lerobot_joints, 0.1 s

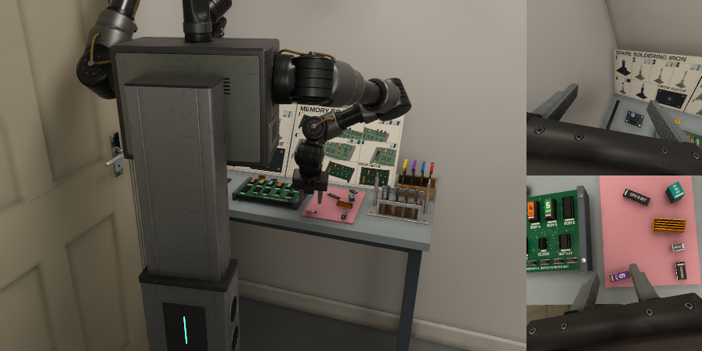R joints 72 36 -119 125 -58 -59 -8, 409 -240 59, 44 1 -90, -3 -100 -2, 48. L joints 145 -2 -125 121 -73 -4 -167, 553 140 498, 74 31 -60, 5 -91 -41, 110. Torso joints 839. Base. Camera -1029 -364 749, 90 18 -39, 19 -98 -1
{"right_j1.pos": 72.5, "right_j2.pos": 36.4, "right_j3.pos": -119.3, "right_j4.pos": 125.1, "right_j5.pos": -58.0, "right_j6.pos": -59.4, "right_j7.pos": -8.0, "right_grip.pos": 44, "left_j1.pos": 145.3, "left_j2.pos": -2.2, "left_j3.pos": -125.3, "left_j4.pos": 120.6, "left_j5.pos": -72.8, "left_j6.pos": -4.4, "left_j7.pos": -166.5, "left_grip.pos": 100, "t1.pos": 839.5, "forward.pos": 0.0, "left.pos": 0.0, "turn_left.pos": 0.0}

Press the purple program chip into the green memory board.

{"right_j1.pos": 71.1, "right_j2.pos": 37.4, "right_j3.pos": -119.5, "right_j4.pos": 124.3, "right_j5.pos": -54.8, "right_j6.pos": -60.5, "right_j7.pos": -14.0, "right_grip.pos": 44, "left_j1.pos": 145.2, "left_j2.pos": -2.1, "left_j3.pos": -125.3, "left_j4.pos": 120.6, "left_j5.pos": -72.7, "left_j6.pos": -4.5, "left_j7.pos": -166.6, "left_grip.pos": 100, "t1.pos": 839.6, "forward.pos": 0.2, "left.pos": 0.0, "turn_left.pos": 0.0}
